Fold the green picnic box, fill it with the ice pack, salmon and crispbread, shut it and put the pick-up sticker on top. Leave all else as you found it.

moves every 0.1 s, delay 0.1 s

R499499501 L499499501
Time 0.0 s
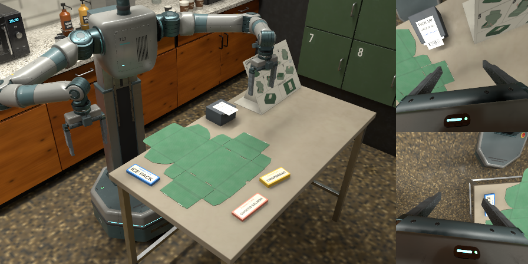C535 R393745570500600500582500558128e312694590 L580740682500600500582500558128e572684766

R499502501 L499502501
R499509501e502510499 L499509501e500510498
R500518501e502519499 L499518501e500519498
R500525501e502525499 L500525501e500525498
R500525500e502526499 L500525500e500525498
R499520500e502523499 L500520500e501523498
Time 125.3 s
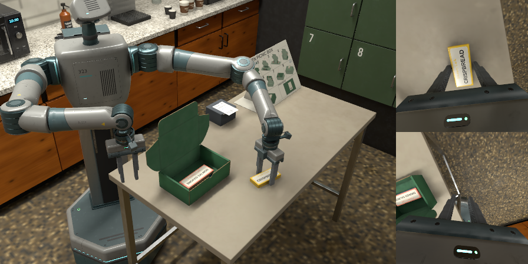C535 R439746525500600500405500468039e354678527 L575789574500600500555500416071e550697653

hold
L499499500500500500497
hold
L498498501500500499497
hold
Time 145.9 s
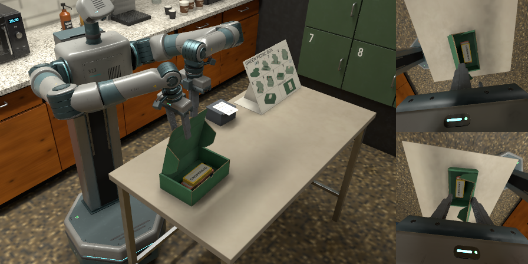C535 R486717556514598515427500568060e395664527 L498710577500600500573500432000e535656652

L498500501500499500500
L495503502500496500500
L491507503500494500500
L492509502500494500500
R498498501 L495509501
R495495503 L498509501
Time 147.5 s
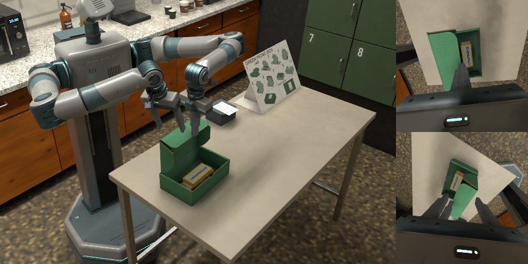C535 R477713558524594524407514535085e381670520 L499732575498600502577503437000e537668650

R493532501498462480507e480548488 L520516483503500504500
R498539504497462479500e483552491 L520515483503500504500
R502545507495463478506e488553495 L519517484503500504500
R505550509494463477500e490555498 L517515486502500503500
R507552510494464477506 L514513489502500502500
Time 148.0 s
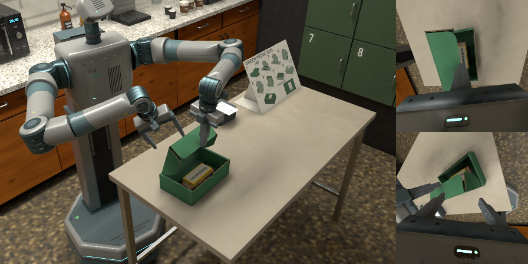C535 R474728559533587537412542480106e372690514 L508739568491599507577511437000e536673645

R508552510494466478500 L509509493501500501500
R511549507494470480500 L506508495501500501500
R517541497496480486500 L509515493502500502500
R522533488 L513524489503500504500
R523528484 L514531489505500506500
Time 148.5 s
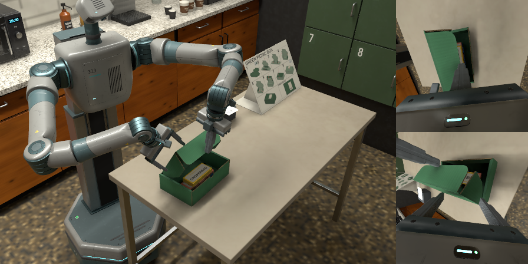C535 R479750561539579547447561441112e370712516 L512744564488599510576516437000e535677641

R520526486 L511532491505500507500
R514523492500500500500 L503527497506500508500
R509519497499501501500 L497522502505500507500e493517486
R505514502495501504500 L491517507505500507500
R503513502491501507500 L490515508505500506500
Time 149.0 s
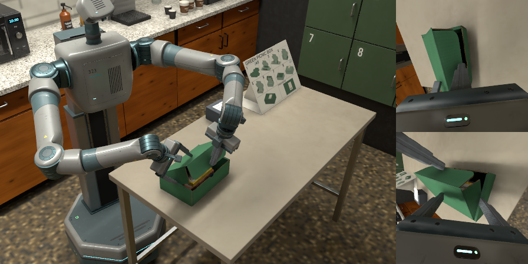C535 R487760556539578549451562439111e377717520 L516757561478596519574529440000e532687633

R504516503487501510500 L494516505504500505500
R505518504484501513500 L500514500
R505519504482501515500 L504511497
R504521505481500515500 L505507495
R503521505481500515500e541479517 L504503497
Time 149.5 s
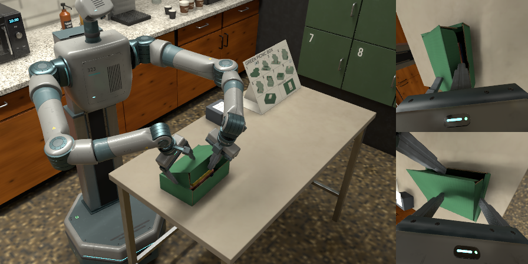C535 R489763558524592531442539429111e391707523 L515764561473594522573535441000e530692631

R502521504482500514500 L504499500
R501519503484500512500 L509491506496499501500e508496511
R500518502486500510500 L515482512493499502500e515491526
R499517501487501510500 L521476517490498502500e521489538
R499516500488501509500 L524477520489497502500
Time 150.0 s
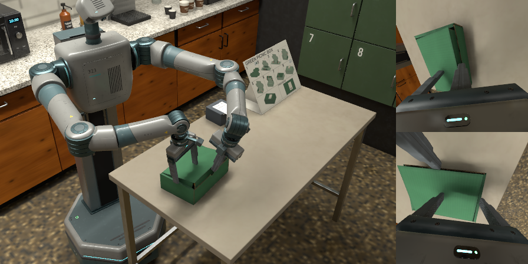C535 R490767559508599511438514423111e402700528 L519763562473594519573533441000e533691635

R499513500492501506500 L526480518489497502500
R499507500 L523483516490497502500
R498493500 L515487510
R498479500
R498465500
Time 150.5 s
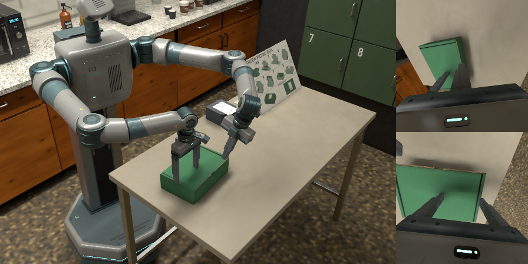C535 R490769559499600499437498422112e410697533 L529755569470595503575526439000e541689652

R498460501501500499500 L498498501
R497471501
R498485501
hold
hold
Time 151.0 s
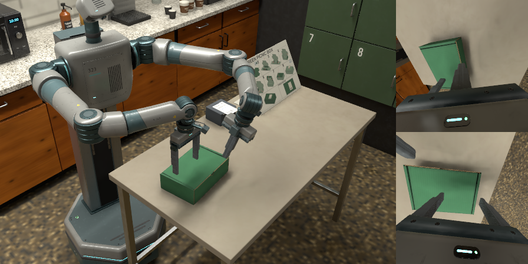C535 R490758559500600500437500422112e409691532 L530754570470595503575526439000e541688653

hold
R505499513504503494490 L494498498498508499500
R512499525508506489480 L490497495497516498510
R517500534512508485500 L487496492496522498507
R518499536514508484489 L487496491496523498500
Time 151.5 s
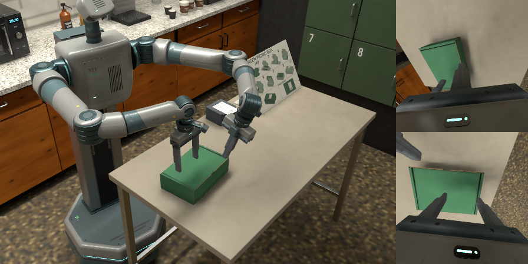C535 R493757564507600505434509425092e407694531 L528754569471596504568524431010e540688650

R519499537514508483500 L488496491496524497504
R519498537514508483490 L488496492496524497505
R519497537513508483500 L487496493496524497500e493496484
R519497537513508483490 L487496492496523497503
R519497536514508483500 L488496491496523497500
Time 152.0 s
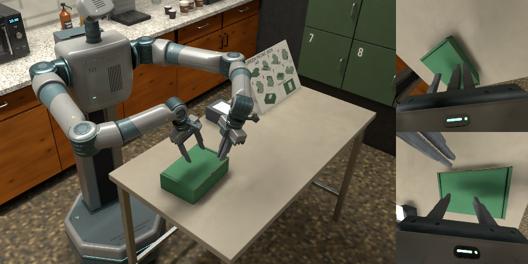C535 R501757578530593521431536437071e403704529 L524753565476597508543518411008e538688646

R519497536514508483490 L488497491496523498500
R519496535514508482500e490536503 L487497491496524498500
R518496535514508483489 L487497491496524498504
R518496535514508483500 L487496492496524497500
R518495535514509483490 L487496491496523497500
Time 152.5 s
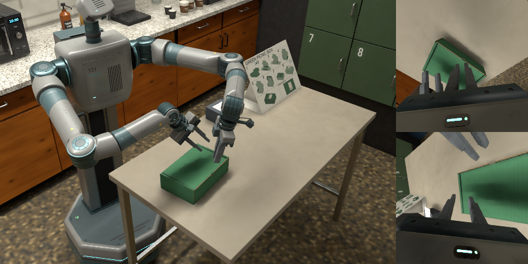C535 R511756595558575533439566457040e399721531 L519752561483598509506510401015e535686640

R518495535513509482500 L488496491496523497500
R516495533512508483500 L488496491496523498504e493496487
R511496523509505488500 L488496491496524497500
L488496491496524497500
L487496490496523497500
